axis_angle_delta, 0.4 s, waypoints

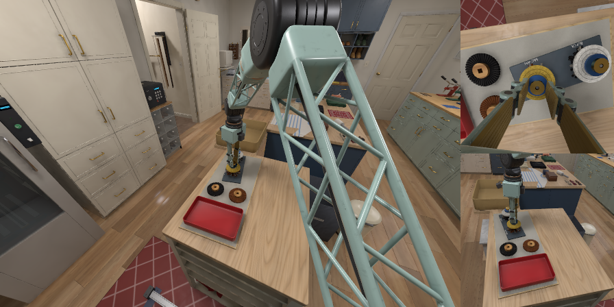R 751 499 128, 0 0 -100, 96 -29 0, 39. Camera 61 243 719, 75 30 -59, 37 -93 0

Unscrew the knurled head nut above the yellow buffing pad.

position: 0.0 0.0 0.0; rotation: 0.00 0.00 -1.00 38.7
